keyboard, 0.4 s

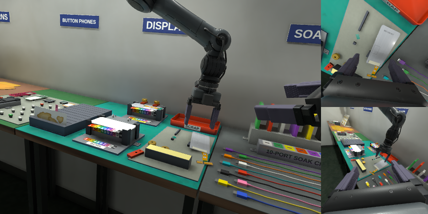R 241 65 390, -45 26 85, 76 -38 52, 94. L 166 227 701, -7 100 -2, 100 7 -1, 85. Base. Camera 316, 3 25 97, 99 -10 0

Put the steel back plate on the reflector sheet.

L> d15 f17 w10 i2 e10 j2
